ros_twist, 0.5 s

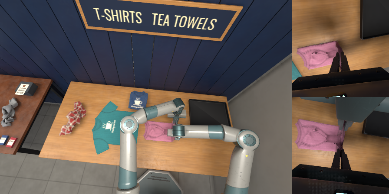R 526 -25 939, 14 -15 -98, 1 -99 15, 5. L 626 -22 939, -14 -16 -98, 1 -99 16, 7. Base. Camera 277 214 1970, 47 2 -88, 11 -99 4

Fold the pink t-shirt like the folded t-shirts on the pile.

right_twist: {linear: {x: -0.005, y: 0.171, z: 0.000}, angular: {x: -0.13, y: 0.01, z: 0.00}}
right_gripper: {position: 0.000}
left_twist: {linear: {x: -0.005, y: 0.171, z: 0.000}, angular: {x: -0.13, y: -0.01, z: 0.00}}
left_gripper: {position: 0.006}
cmd_vel: {linear: {x: 0.000, y: 0.000}, angular: {z: 0.000}}
